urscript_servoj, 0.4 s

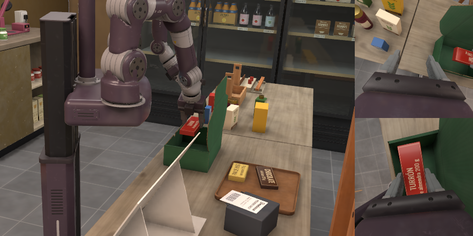R joints -43 3 74 80 95 10 63, 324 112 957, 17 40 -90, 92 -38 0, 55. L joints 56 30 15 134 108 40 0, 341 366 1018, 62 -17 -77, -26 -96 0, 70. Torso joints 813. Base. Camera 65 -1439 1510, 12 94 -32, 99 -11 6
servoj([-0.7510, 0.0572, 1.2960, 1.3902, 1.6581, 0.1798, 1.0941]) # right
rq_move(105) # right
servoj([0.9831, 0.5305, 0.2599, 2.3399, 1.8868, 0.6944, 0.0074]) # left
rq_move(65) # left
set_torso([0.813])
set_base([0.000, 0.000, 0.0000])

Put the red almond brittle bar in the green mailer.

servoj([-0.7223, 0.2050, 1.5286, 1.0350, 1.7383, 0.1932, 0.9842]) # right
rq_move(163) # right
set_base([0.000, 0.000, 0.0001])
